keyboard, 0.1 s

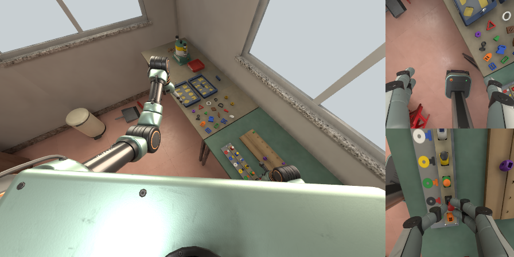R 390 785 87, 4 100 3, 87 -6 50, 6, tips 0 -12 145, 12 9 146, -12 12 147. L -138 591 489, 0 100 0, 100 0 -5, 126, tips 0 75 145, 12 -74 147, -12 -74 147. Base. Camera 853, 0 88 47, 100 0 0

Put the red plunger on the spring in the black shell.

R> s1 x3
